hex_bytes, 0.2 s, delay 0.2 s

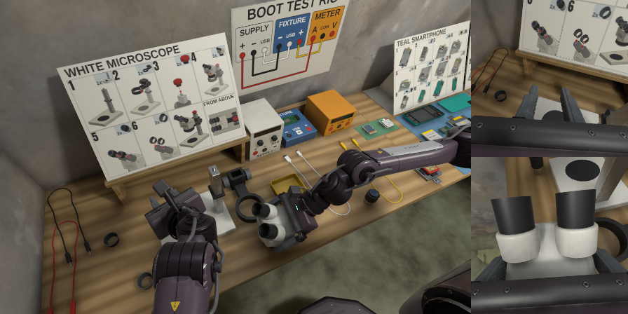R 94 699 319, -69 70 -18, -25 0 97, 110. L -180 537 326, -52 50 69, 80 0 61, 34. Base. Camera 762, -1 77 64, 100 1 0

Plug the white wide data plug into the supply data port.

81081463A800800800000800800800800800800B03800800800
